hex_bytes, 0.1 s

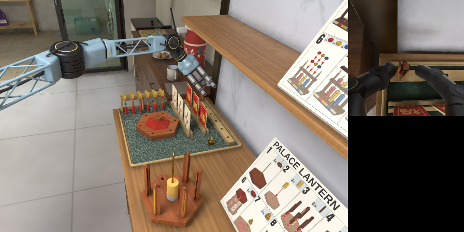R 168 604 1212, 63 76 11, 23 -5 -97, 30, tips 0 -28 175, 30 124 157, 0 25 178, -30 124 157. Base. Camera 1533, 2 57 82, 100 -3 0

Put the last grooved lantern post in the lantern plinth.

805802800800800800CD8800800800800800800800800800800800800800800800
